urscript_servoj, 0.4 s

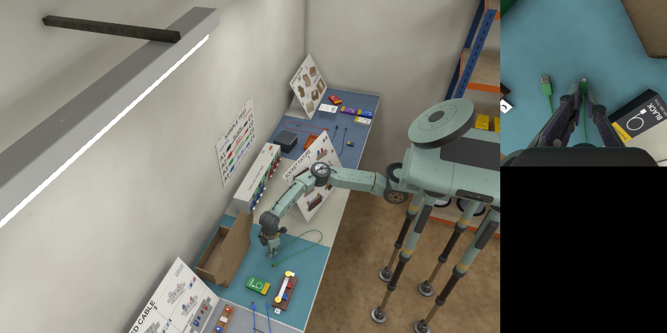R joints -6 98 -95 69 99 -89 24, 704 412 19, 0 0 -100, 78 -63 0, 11. Torso joints 601. Base. Camera 319 1260 1517, 33 -63 -70, -91 -40 -8
servoj([-0.1091, 1.7173, -1.6512, 1.2064, 1.7350, -1.5510, 0.4150])
rq_move(233)
set_torso([0.601])
set_base([0.000, 0.000, 0.0000])

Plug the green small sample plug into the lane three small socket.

servoj([-0.0823, 1.7637, -1.5985, 1.2433, 1.7609, -1.6088, 0.4335])
rq_move(254)
set_base([0.000, 0.000, 0.0001])
